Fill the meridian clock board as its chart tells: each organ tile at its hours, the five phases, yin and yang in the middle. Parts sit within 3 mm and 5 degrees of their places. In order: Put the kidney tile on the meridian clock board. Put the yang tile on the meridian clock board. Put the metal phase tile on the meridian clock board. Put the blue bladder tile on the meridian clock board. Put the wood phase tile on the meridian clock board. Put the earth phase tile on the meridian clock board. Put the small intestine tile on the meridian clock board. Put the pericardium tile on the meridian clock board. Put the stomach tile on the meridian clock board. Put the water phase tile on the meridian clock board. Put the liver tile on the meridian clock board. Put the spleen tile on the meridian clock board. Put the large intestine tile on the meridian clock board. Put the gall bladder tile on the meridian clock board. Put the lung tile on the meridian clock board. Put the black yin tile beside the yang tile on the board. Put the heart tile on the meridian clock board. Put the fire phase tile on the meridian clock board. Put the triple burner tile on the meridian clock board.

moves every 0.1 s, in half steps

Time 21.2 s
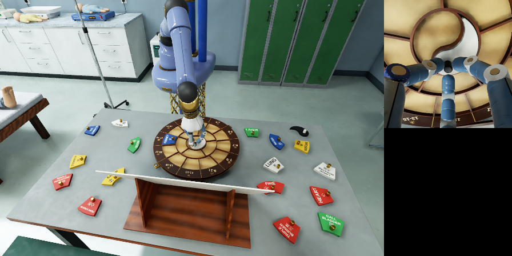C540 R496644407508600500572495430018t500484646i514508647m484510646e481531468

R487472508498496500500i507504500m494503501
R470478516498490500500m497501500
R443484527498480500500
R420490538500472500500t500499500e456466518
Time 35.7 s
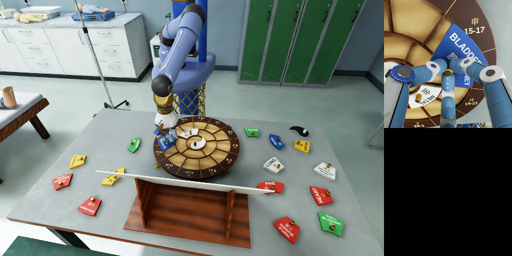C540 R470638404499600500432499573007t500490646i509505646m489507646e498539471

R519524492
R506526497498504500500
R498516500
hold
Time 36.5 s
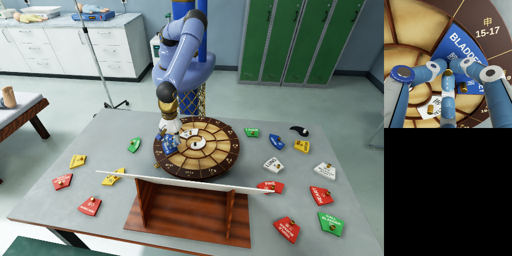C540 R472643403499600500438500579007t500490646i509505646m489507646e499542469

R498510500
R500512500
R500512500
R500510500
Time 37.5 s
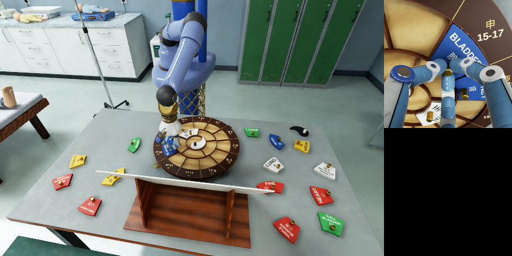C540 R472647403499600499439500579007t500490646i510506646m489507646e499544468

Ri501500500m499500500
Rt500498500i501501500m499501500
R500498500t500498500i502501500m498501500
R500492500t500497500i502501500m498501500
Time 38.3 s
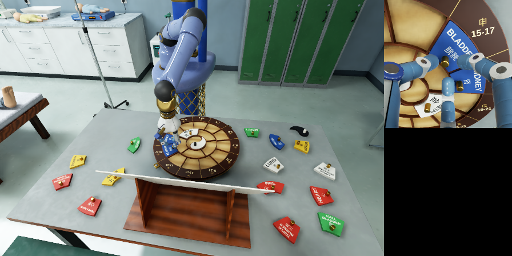C540 R470642403499600499435500576029t500478647i519511647m480511646e499541470

R445484511500464500500e473482495
R422490518500450500500
R406494524500440500500
R396498525502432500500
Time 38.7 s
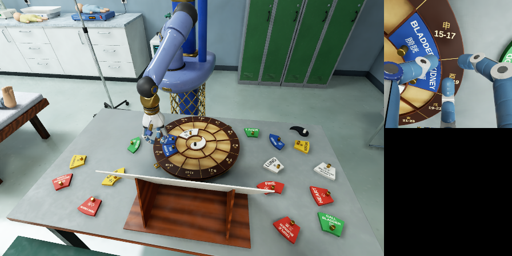C540 R455640407499600499414500551030t500477647i520511647m480512646e490536468

R392504526502430500500
R394508525502430500500
R402512522500436498500
R414516521500444498500
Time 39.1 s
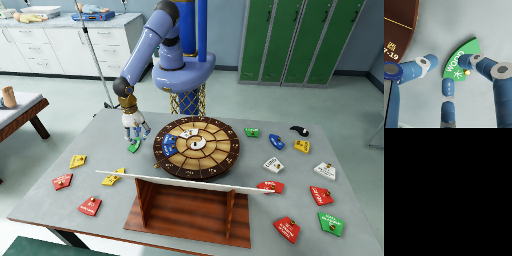C540 R433642412500600500400500503030t500477647i520511647m480512646e472533466

R436516516500458500500
R459510509500472500500e473510493
R480506504500486500500e491508495
Re498502498
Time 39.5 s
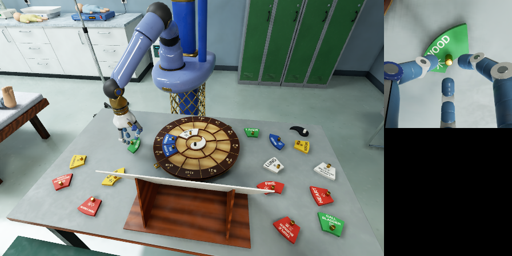C540 R423644414500600500402500480030t500477647i520511647m480512646e465534464

hold
R500498500
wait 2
R500512498t500505500i496497500m504498500
R502524498
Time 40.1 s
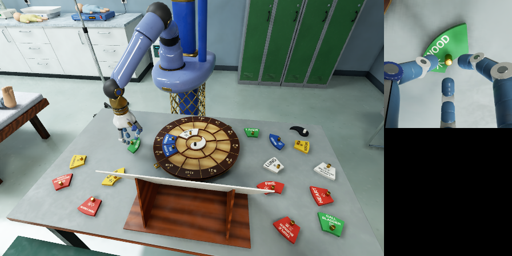C540 R423644414500600500402500480030t500477647i520511647m480512646e465535464

R502526498t500505500i495497500m504498500
R502520500t500505500i495498500m504497500
R500510500t500505500i495498500m504497500
Rt500505500i495497500m504497500
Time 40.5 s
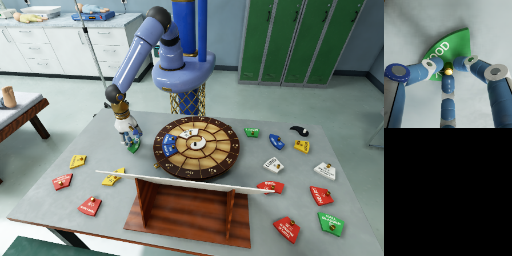C540 R423649414500600500402500480015t500485647i513508647m486508647e464538463

Rt500505500i495497500m504498500
Rt500505500i495497500m504498500
Rt500501499i498499499m501499499
Rt500503498i494497497m505497497
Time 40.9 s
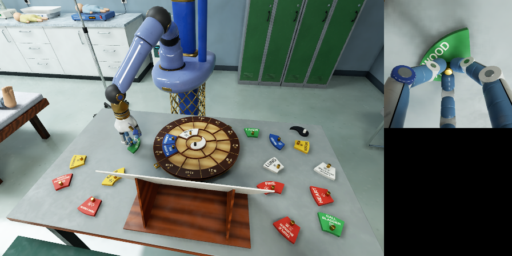C540 R423649413500600500402500480009t500489647i510506648m488507647e464537463

R500498500t500507496i490494494m510495495
R500484500t500509496i489493493m512494494
R502468500m511494494
R516454498500502502500t500508496i489494493
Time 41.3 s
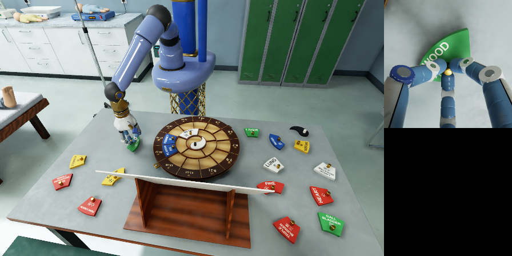C540 R423646413500600500402500480007t500489646i509505647m489506646e465535464

R536448497500506502500
R568458493502510500500
R594472490502512500500
R612486490502516500500
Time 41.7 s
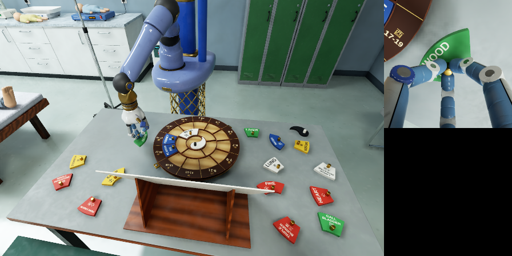C540 R437638412500600500401500487007t500489646i509505646m489506646e474529468

R624494488500518500500
R629498488500518498500e577506519
R629500488500518498500
R627500488502518500500
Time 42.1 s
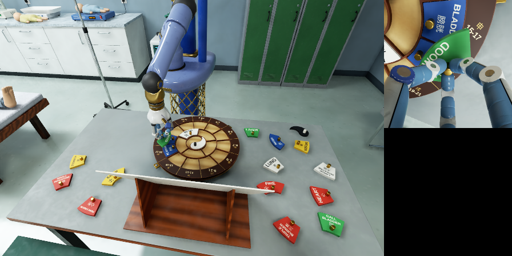C540 R461637410500600500400500498007t500489646i509505646m489506646e491530472

R626500488502518500500
R627500488500518498500
R627500488500518498500
R618500489500518500500
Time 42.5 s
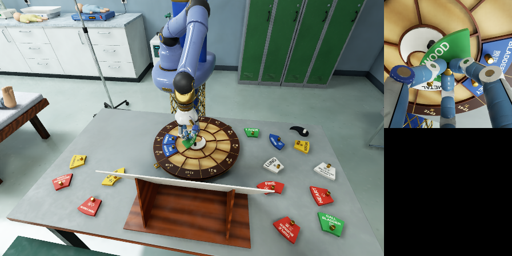C540 R489637408501600501401501512007t500489646i509505646m489506646e504534476

R603502489500516500500
R576510493500512498500
R548518496500506498500
R524524497e514522498
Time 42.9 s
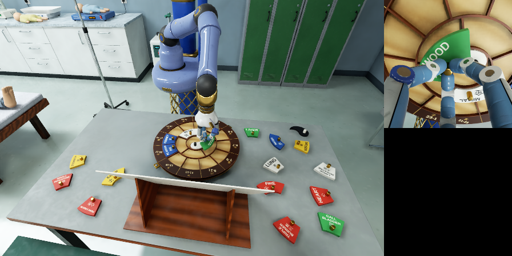C540 R509639406501600501403500523007t500489646i509505646m489506646e510540478

R506526499
R500516500
hold
hold
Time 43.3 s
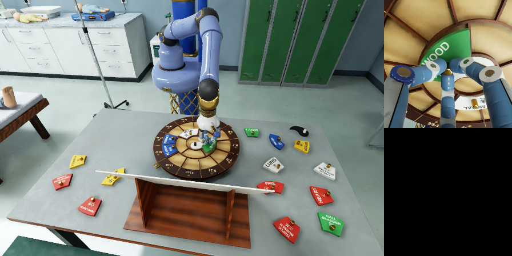C540 R510643406501600501403501523007t500489646i509505646m489506646e511542477

R500504498498500496500
R498510496497498494500
R498512498
R498512500
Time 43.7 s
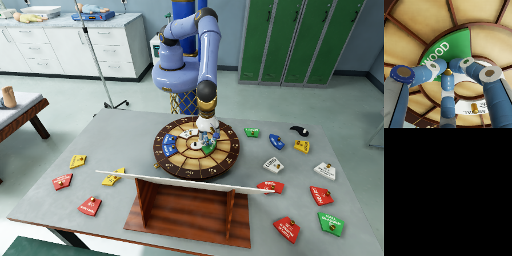C540 R510644405504600500403503522007t500489646i509505646m489506646e511542476

R500512500
R500510500
R500506500
hold
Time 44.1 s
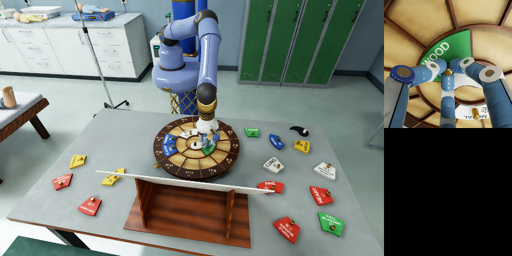C540 R510647405503600500402503522007t500489646i509505646m489506646e511544475

Ri490495494m510493494
hold
Rt500506497i493496496m508495496
R500500500t500502499i497499499m503498499
R500502500t500499500i501500500m500501500
Rt500499500i501501500m499501500
Rt500498500i501501500m498501500
R500498500t500498500i502501500
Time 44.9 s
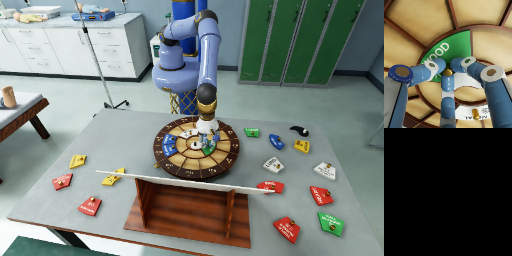C540 R510647405503600500402503522011t500487647i511506647m487507647e511544475

R500492500t500494500i506503500m495503500
R500480500t500491500i509505500m493504500
R500470500t500492500m495503500
R500456500m497502500
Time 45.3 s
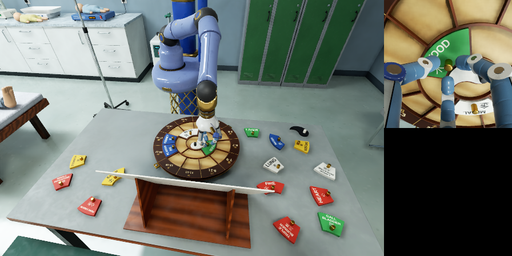C540 R510644405504600500402504522024t500480647i517510647m482510647e510542476

R500450500
R500466500
R498488500
hold
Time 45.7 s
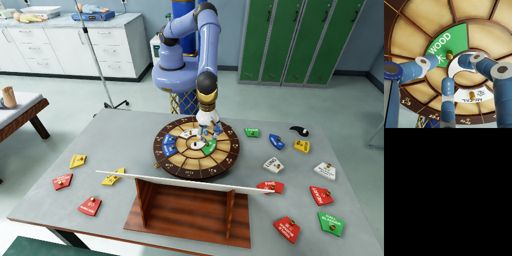C540 R510636405504600500402504522030t500477647i520511647m480511647e510538478

hold
hold
B504500503
B512500508
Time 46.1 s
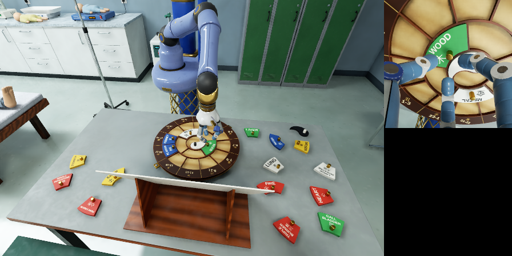C540 R511636404503600500402503521030t500477647i520511647m480511647e510538477

B520500513
B526500517
B532500521
B537500524
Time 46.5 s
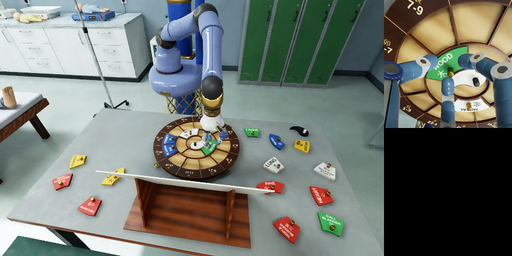C540 R515636395503600500401503516030t500477647i520511647m480511647e510538469

B540501526
B541501527
B540500526
B537500524
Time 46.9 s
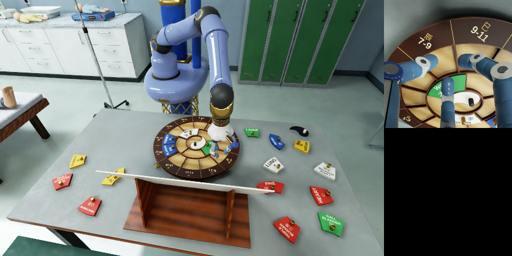C540 R521636383503600500400503508030t500477647i520511647m480511647e511538457

B533501521
B527500517
B520500513
B512500508
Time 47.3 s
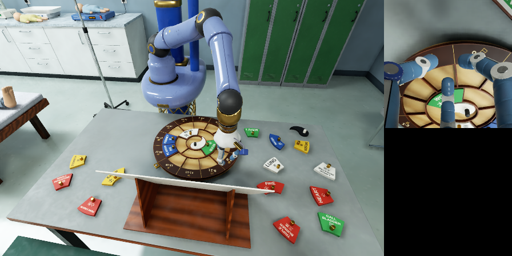C540 R526636376504600501400503503030t500477647i520511647m480511647e512538448

hold
hold
hold
hold
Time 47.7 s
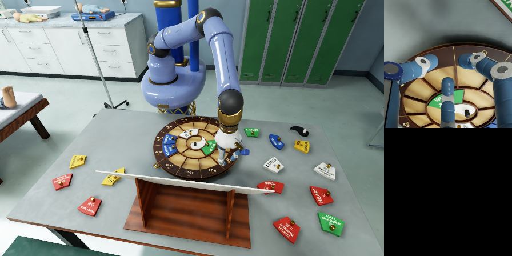C540 R526636375503600501400503503030t500477647i520511647m480511647e512538447

R484500501500492500500
R464498506500482500500
R435498508500470500500
R411498508500458500500
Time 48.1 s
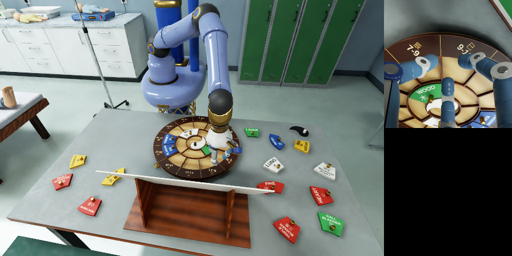C540 R516636377503600501401503486030t500477647i520511647m480511647e509534446

R391500509498448500500
R381500510498442498500
R377498508500440500500
R375498504500440500500e435474478
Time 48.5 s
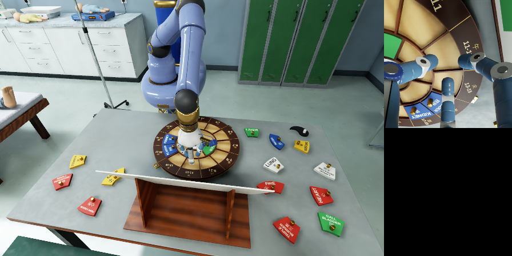C540 R490636378503600501416503446030t500477647i520511647m480511647e495525442

R378498500500440500500
R378500498500440502500
R378500492498440502500
R379500488498440500500
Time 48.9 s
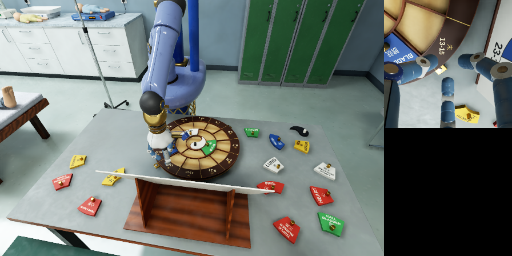C540 R463636377502600501448502415030t500477647i520511647m480511647e480521437

R379498484498440500500
R379500482498440502500
R379506478498440502500
R381516476498440502500
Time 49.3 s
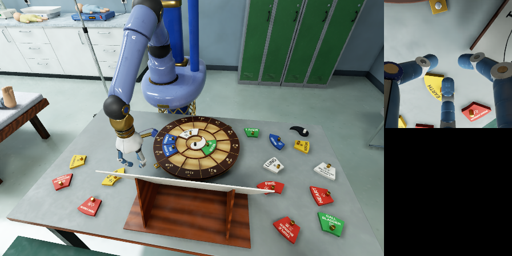C540 R440637373501600501485501401030t500477647i520511647m480511647e462523431

R389526475498446502500
R401532476498452502500e436542474
R429528483498464500500e453536481
R455520489498476500500
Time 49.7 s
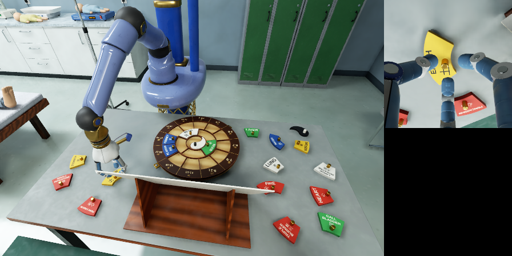C540 R419643368501600501520501402030t500477647i520511647m480511647e448531426

R478510495
R494504498498496502500
hold
hold
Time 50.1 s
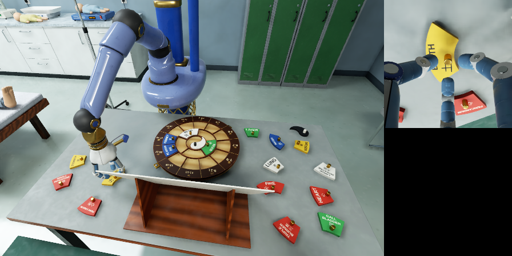C540 R417644367500600500525500403030t500477647i520511647m480511647e446533425

hold
hold
R502510502t500505500i495497500m505497500
R502522504
R500526504t500505500i495497500m505497500
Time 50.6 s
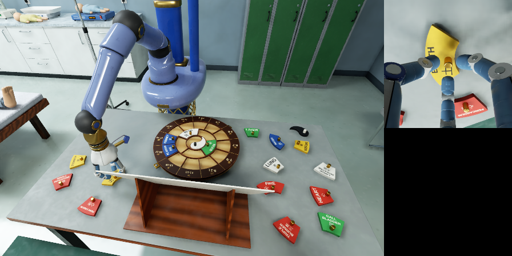C540 R417647368500600500525500403023t500481647i517510647m483509647e446534425

R500522502t500505500i495497500m505497500
Rt500505500i495497500m505497500
Rt500505500i495497500m505497500
Rt500505500i494497500m506497500
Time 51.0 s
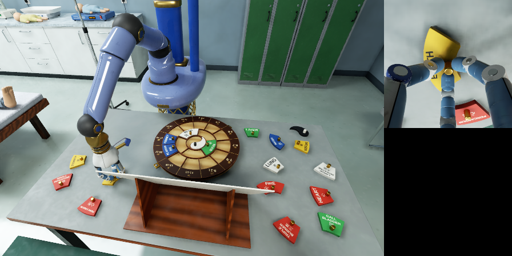C540 R417649368500600500525500403011t500487647i512507647m488506647e445535424

Rt500505500i496498499m504498499
Rt500502499i496498498m504498498
Rt500505497i491495495m508496495
R500498500t500508495i487493492m512493492
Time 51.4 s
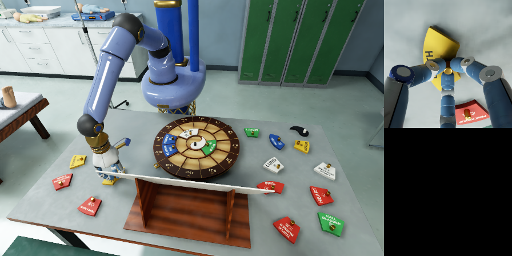C540 R417649368500600500525500403008t500488647i510506648m490506647e445535424

R500484500t500509495m512493492
R502468500
R512456507500496500500
R527448518500490500500
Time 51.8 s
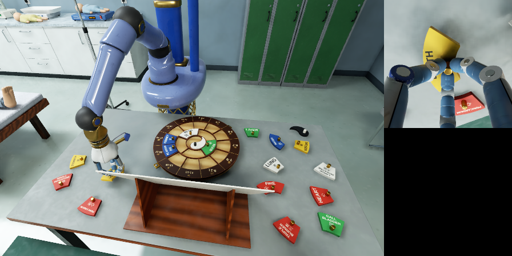C540 R418642369500600499527499404007t500489646i510506647m490505647e446531426

R552456533502482500500m512494494
R571470545502474500500
R587484554502468498500
R594494560502464498500
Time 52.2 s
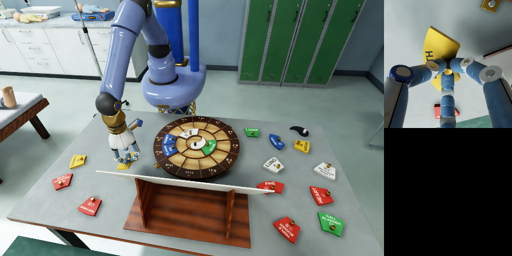C540 R432637377500600499543499410007t500489646i510506647m490505647e453519434

R598498562502462500500
R598500562502464500500
R598500560500464498500
R598498560500462498500
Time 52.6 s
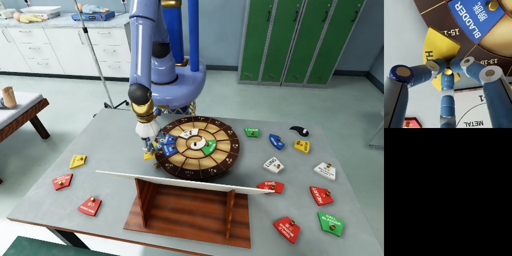C540 R456637392500600499569499427007t500489646i510506647m490505647e461511442

R598498562502464500500
R596498562502464500500
R589500556502466498500e542484529
R577502549502470498500e539490525
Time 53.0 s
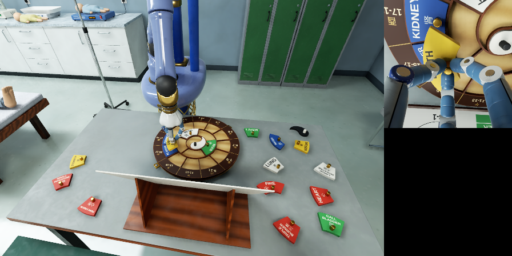C540 R476637405500600500585500448007t500489646i510506647m490505647e470506449

R558508536502478500500e527498512
R537518524500486500500
R517524511
R506526504
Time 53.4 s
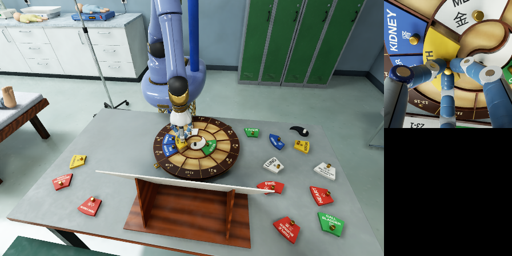C540 R483641410500600500590500456007t500489646i510506647m490505647e475507449

R500516500
R500506500
hold
hold
R500504502500498500500
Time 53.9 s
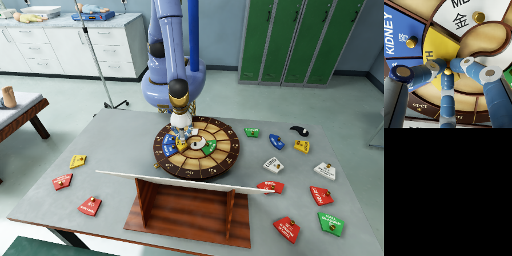C540 R483643410500600500589500455007t500489646i510506647m490505647e475509448

R500510502498496500500
R500514502
R500514502
R500512500
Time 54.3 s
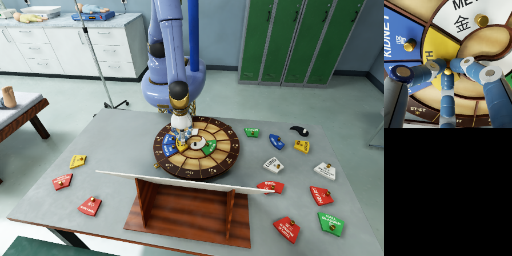C540 R483645410500600499590499457007t500489646i510506647m490505647e475510446

R500510500
R500506500
hold
R500500500
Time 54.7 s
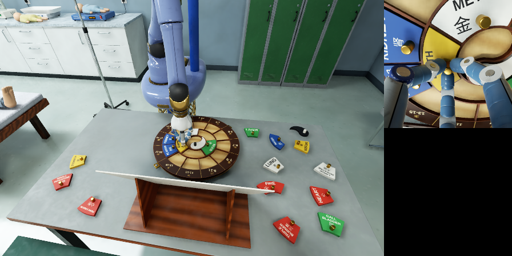C540 R483647410500600499590499457007t500489646i510506647m490505647e475511445

hold
Rt500506497i491494495m510496495
R500500500t500502499i497498498m503499498
R500502500t500499500i500501500m499500500
Rt500499500i501501500m499501500
Rt500498500i501501500m498501500
R500498500t500498500i502501500m498501500
R500492500t500494500i505503500m495503500
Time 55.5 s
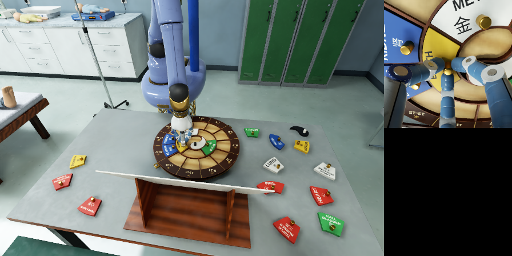C540 R483647410500600499590499457012t500486647i512507647m487507647e475511445

R500482500t500491500i508505500m492505500
R498474500
R484472495
R467478486500502500500
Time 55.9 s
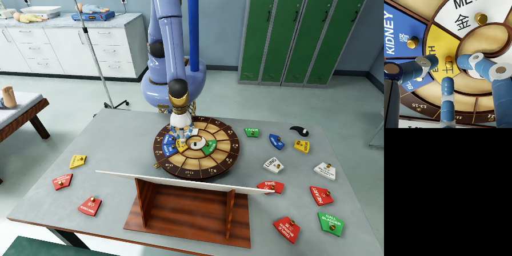C540 R482642410500600499590499457029t500477647i519511647m480511647e474508448

R440484474500504500500
R416490465500506500500i500500499
R399496457502506500500
R389498453502508500500
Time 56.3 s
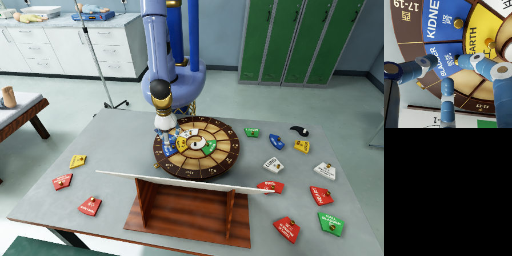C540 R468640404501600499589499454030t500477647i520512647m480511647e464508445

R383500450500508500500
R383500450498508502500
R383500450498508502500e447524477
R385500453500510500500e448528475
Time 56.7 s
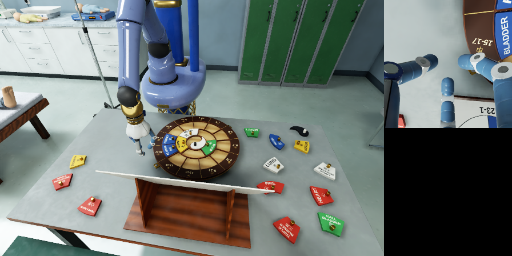C540 R440640392500600500586500448030t500477647i520512646m480511647e450513440

R385500453500510500500
R383500450498508502500
R383500450498508502500
R383500450500508500500
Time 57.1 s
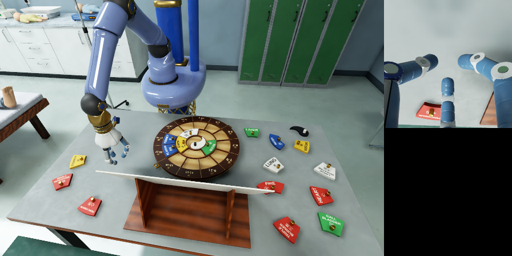C540 R414640381500600500582500443030t500477647i520512646m480511647e438521434

R383500450500508500500
R383502450498508502500
R385506451498508502500
R387510453498508500500
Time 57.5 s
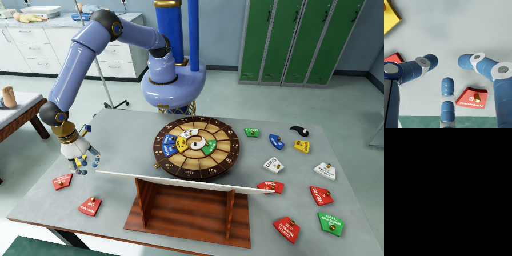C540 R389640370500600501578500438030t500477647i520512646m480511647e424536430

R393514455498508500500
R405518458498508502500
R430516469498506502500
R455512479
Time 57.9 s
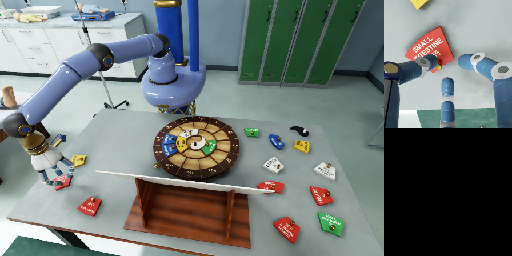C540 R369643362501600501575500434030t500477647i520512646m480511647e412560427

R481506489
hold
hold
R500500498
